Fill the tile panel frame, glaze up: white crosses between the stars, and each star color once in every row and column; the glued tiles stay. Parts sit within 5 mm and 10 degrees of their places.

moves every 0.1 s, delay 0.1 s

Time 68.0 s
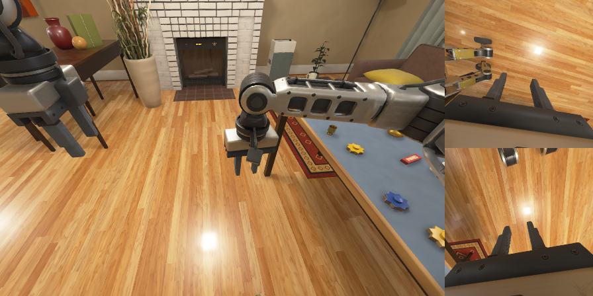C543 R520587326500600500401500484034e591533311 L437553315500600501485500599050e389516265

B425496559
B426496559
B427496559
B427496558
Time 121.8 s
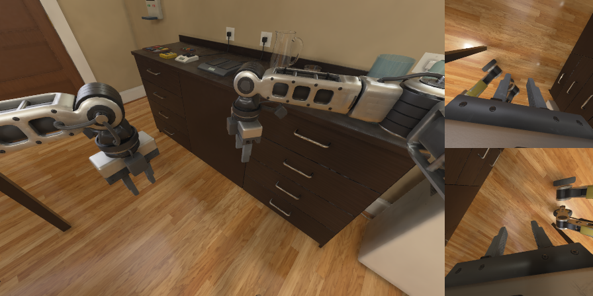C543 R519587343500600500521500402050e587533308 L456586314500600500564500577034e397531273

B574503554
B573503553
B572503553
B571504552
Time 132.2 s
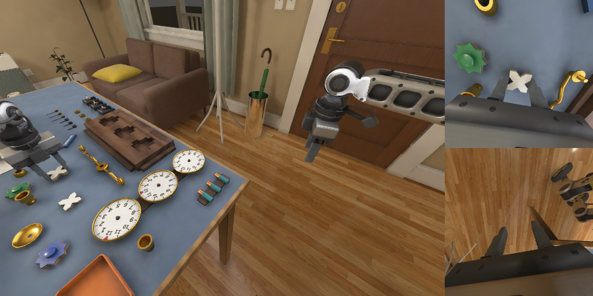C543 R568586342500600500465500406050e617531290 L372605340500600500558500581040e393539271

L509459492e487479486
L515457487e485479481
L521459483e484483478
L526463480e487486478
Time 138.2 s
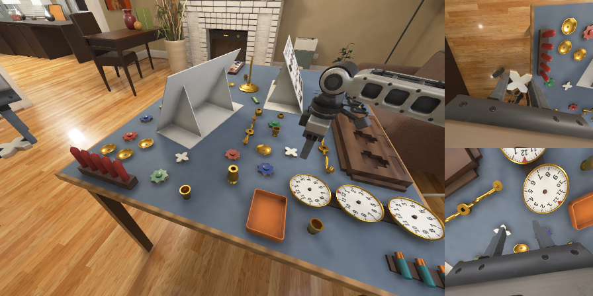C543 R568587347500600499442500418055e615532292 L406553312500600500558500581040e380521249

R501502512500518500500
R501502512500517500500
R501503512501517500500
R500503512501518500500
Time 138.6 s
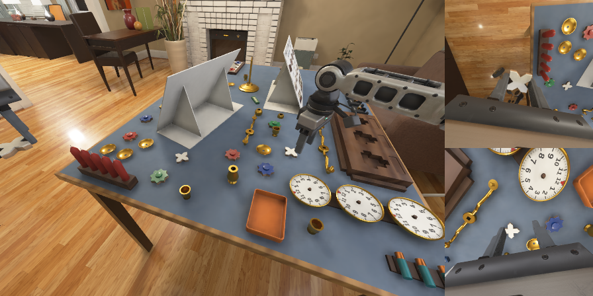C543 R568588352500600499423500437055e613533295 L406553312500600500558500581040e380521249

R501503512500518500500
R501503511500517500500
R501504511500517500500e494497506
R500504511500518500500e494498505
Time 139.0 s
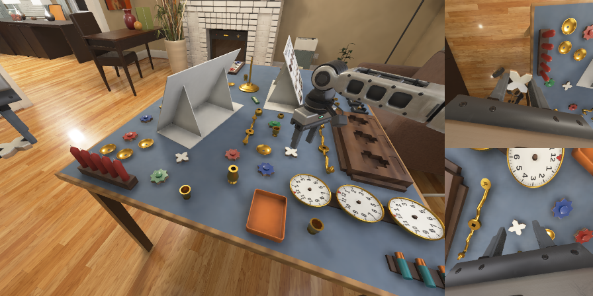C543 R569590357500600499408500460055e610534298 L406553312500600500558500581040e380521249

R500504512500518500500
R501505511500518500500
R501506511501517500500
R500506510501517500500
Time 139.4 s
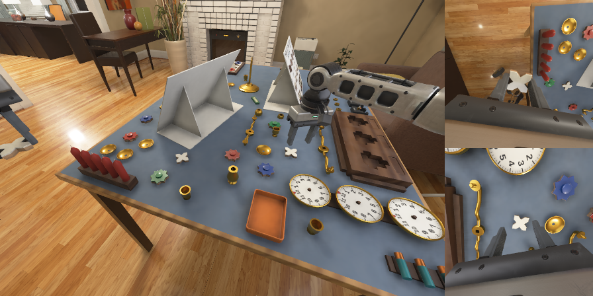C543 R569592362500600499401500487055e606534301 L406553312500600500558500581040e380521249

R500508509500518500500
R501509507500517500500
R500509505500515500500
R500508503500513500500
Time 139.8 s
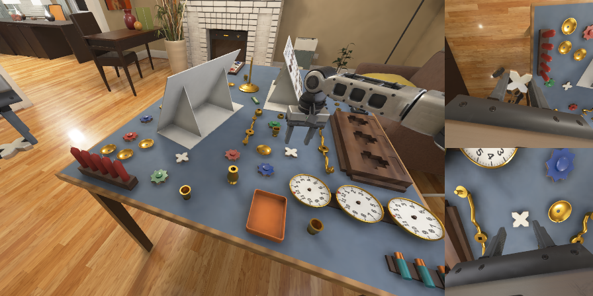C543 R569596366500600499401500513055e604536303 L406553312500600500558500581040e379521249

R500508501500511500500
R500508500500506500500
R500508500500502500500
R500505500500501500500
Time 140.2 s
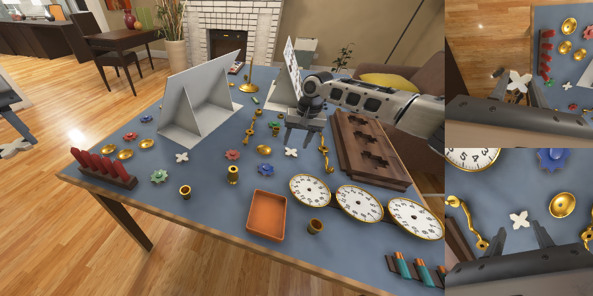C543 R569599367500600499403500526055e603538303 L406553312500600500558500582040e379521249

hold
hold
R499504499
R498509499501500500500
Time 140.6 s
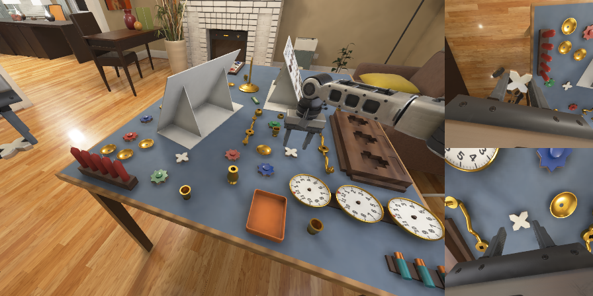C543 R569600366500600499404500527055e603538303 L406553312500600500558500581040e380521249

R497513499
R498515499
R499514500
R500511500e499500501
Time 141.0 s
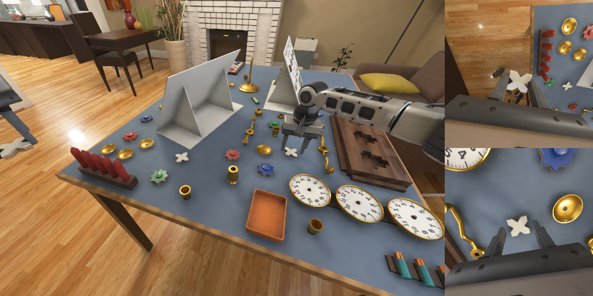C543 R568606366500600500404500527055e602540303 L406553312500600500558500581040e380521249

R500506500
R500503500
hold
R500500500500500500460
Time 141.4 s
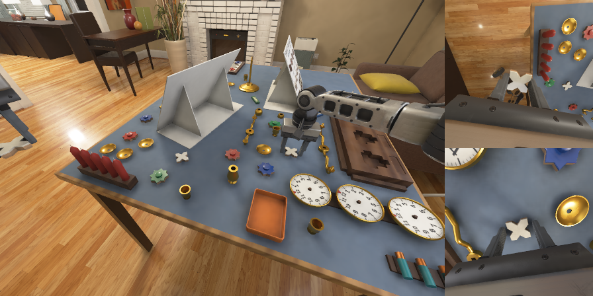C543 R568608366500600500404500527055e602540303 L406553312500600500558500581040e380521249

R500500500500500500460
R500500500501500500460
R500500500500500500490
R500500500500500500490
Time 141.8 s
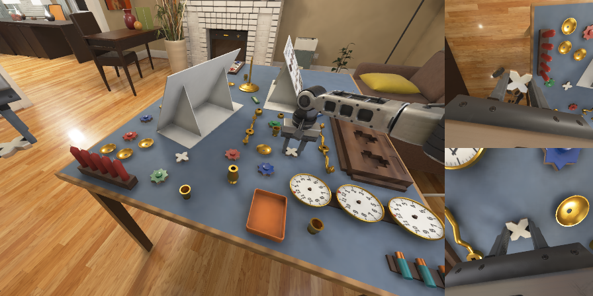C543 R568608366500600501404500527040e602540303 L406553312500600500558500581040e380521249

R500500501500500500490
hold
R500500500
hold
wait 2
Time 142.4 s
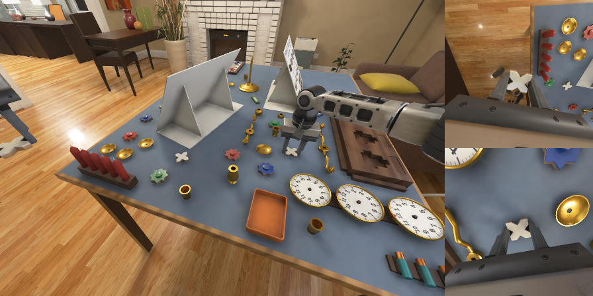C543 R568608366500600500404500527040e602540303 L406553312500600500558500581040e380521249

R500493500
R499483499500499500500
R496470498500494500500
R492461496500490500500
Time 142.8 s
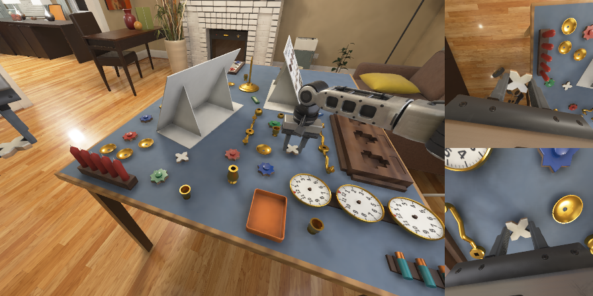C543 R568603366500600501403500525040e603539303 L406553312500600500558500581040e380521249

R484457493500488500500
R476457489500486500500
R469461485499485500500
R464465483499486500500e491485508
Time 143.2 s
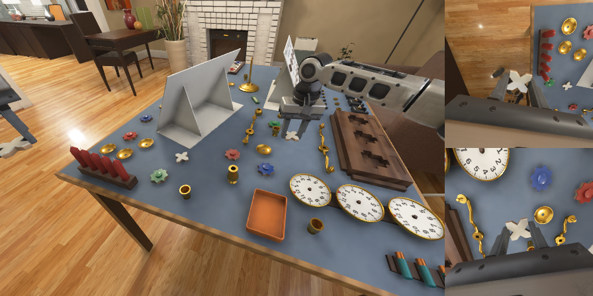C543 R559585362500600501400500506040e603533303 L406553312500600500558500582040e380521249

R461468482500486500500e486485510
R460469481500486500500e486487509
R460470481499486500500e481487511
R460470482499486500500
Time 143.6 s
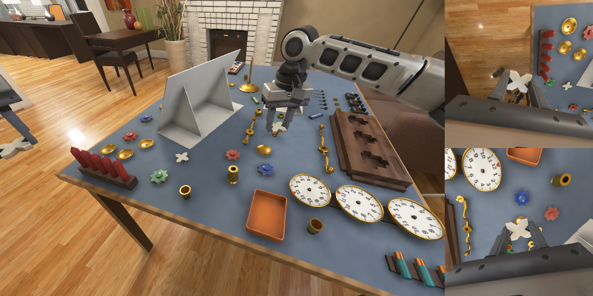C543 R542571354500600501401500484040e598528307 L406553312500600500558500581040e380521249

R462472482500486500500
R465472483500487500500
R470477486500490500500
R475482489500492500500e483486505
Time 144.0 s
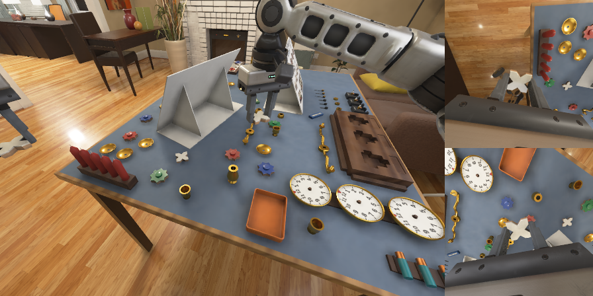C543 R526558346500600501407500464040e588521312 L406552312500600500558500582040e380521249

R483487492500494500500e489485502
R490492495499496501500e494487500
R495497498
hold
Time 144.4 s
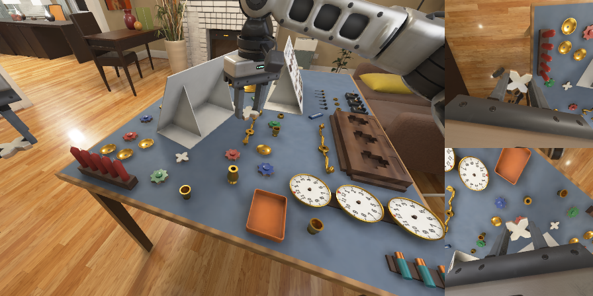C543 R519553343500600500410500457040e583515313 L406553312500600500558500581040e380521249

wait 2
B500500501
B501500506
B503500513
B504500520
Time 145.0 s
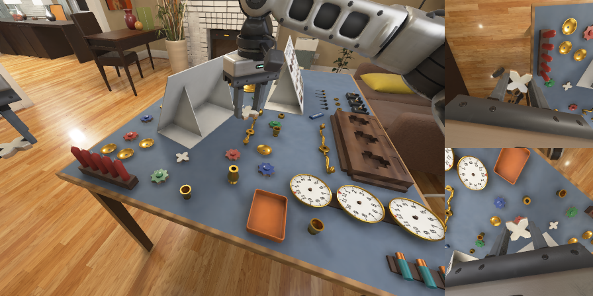C543 R519553343499600500410499457040e583515313 L406553312500600500558500581040e379521249

R499500500 B505500527
B507500533
L499500499 B508500539
B509501545
